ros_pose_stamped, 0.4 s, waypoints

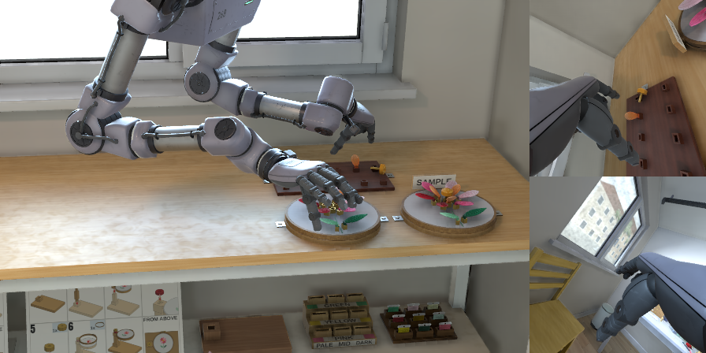R 406 -236 217, 67 -20 -71, 67 -25 70, 96, tips 15 -12 123, 26 105 124, 5 106 125, -16 106 122, -40 102 103. L 226 369 106, -31 29 -91, -48 -87 -11, 71, tips 15 12 123, 26 -103 125, 5 -44 75, -11 -40 66, -27 -38 59. Base. Camera 897 -1605 930, -38 83 -41, 90 43 2
right_pose: {position: {x: 0.4058, y: -0.2355, z: 0.2171}, orientation: {x: 0.754, y: 0.536, z: 0.232, w: 0.299}}
right_gripper: {position: 0.0960}
right_thumb: {thumb_x: 0.0150, thumb_y: -0.0120, thumb_z: 0.1231}
right_index: {index_x: 0.0259, index_y: 0.1054, index_z: 0.1244}
right_middle: {middle_x: 0.0050, middle_y: 0.1063, middle_z: 0.1253}
right_ring: {ring_x: -0.0161, ring_y: 0.1062, ring_z: 0.1217}
right_little: {little_x: -0.0397, little_y: 0.1020, little_z: 0.1032}
left_pose: {position: {x: 0.2264, y: 0.3693, z: 0.1059}, orientation: {x: -0.948, y: 0.231, z: 0.191, w: 0.104}}
left_gripper: {position: 0.0705}
left_thumb: {thumb_x: 0.0147, thumb_y: 0.0122, thumb_z: 0.1230}
left_index: {index_x: 0.0257, index_y: -0.1029, index_z: 0.1253}
left_middle: {middle_x: 0.0050, middle_y: -0.0437, middle_z: 0.0751}
left_ring: {ring_x: -0.0113, ring_y: -0.0400, ring_z: 0.0658}
left_little: {little_x: -0.0271, little_y: -0.0378, little_z: 0.0592}
base: {forward: 0.0000, left: 0.0000, turn_left: 0.000}

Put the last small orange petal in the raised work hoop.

right_pose: {position: {x: 0.4057, y: -0.2357, z: 0.2167}, orientation: {x: 0.754, y: 0.536, z: 0.232, w: 0.299}}
left_pose: {position: {x: 0.2245, y: 0.3800, z: 0.1049}, orientation: {x: -0.942, y: 0.257, z: 0.188, w: 0.109}}
left_gripper: {position: 0.0548}
left_thumb: {thumb_x: 0.0149, thumb_y: 0.0004, thumb_z: 0.1244}
left_index: {index_x: 0.0242, index_y: -0.0911, index_z: 0.1257}
left_middle: {middle_x: 0.0050, middle_y: -0.0435, middle_z: 0.0747}
left_ring: {ring_x: -0.0114, ring_y: -0.0400, ring_z: 0.0659}
left_little: {little_x: -0.0271, little_y: -0.0378, little_z: 0.0593}
